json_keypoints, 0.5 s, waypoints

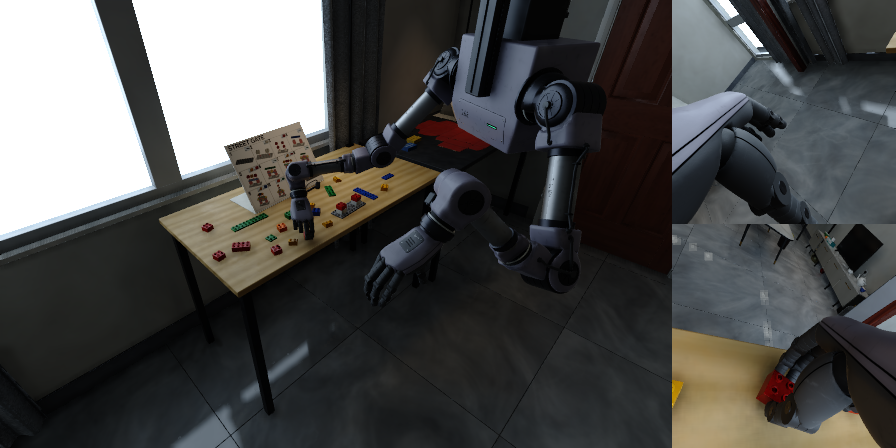R 527 -271 21, 0 0 -100, 2 100 0, 28, tips 15 25 125, 22 68 126, 5 68 126, -11 40 66, -27 38 59. L 460 340 288, 0 0 -100, -100 0 0, 96, tips 15 12 123, 26 -105 124, 5 -106 125, -16 -106 122, -40 -102 103. Base. Camera 717 821 789, -22 -80 -55, -96 27 -1
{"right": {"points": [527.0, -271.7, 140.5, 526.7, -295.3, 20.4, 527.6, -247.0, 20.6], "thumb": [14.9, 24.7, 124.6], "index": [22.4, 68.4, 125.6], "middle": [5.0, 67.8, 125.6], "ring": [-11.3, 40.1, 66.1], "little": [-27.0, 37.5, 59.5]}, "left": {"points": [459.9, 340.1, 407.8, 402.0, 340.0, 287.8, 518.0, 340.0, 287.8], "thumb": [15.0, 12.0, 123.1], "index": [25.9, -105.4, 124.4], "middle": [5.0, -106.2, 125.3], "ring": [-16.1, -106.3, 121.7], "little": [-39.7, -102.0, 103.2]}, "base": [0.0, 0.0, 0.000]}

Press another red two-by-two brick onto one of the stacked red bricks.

{"right": {"points": [527.8, -270.7, 140.7, 526.9, -286.4, 20.8, 527.7, -256.0, 20.7], "thumb": [20.3, 68.5, 103.1], "index": [20.3, 46.8, 117.6], "middle": [5.0, 47.0, 115.5], "ring": [-11.3, 40.1, 62.1], "little": [-27.0, 37.5, 56.1]}, "base": [0.0, -0.1, 0.000]}
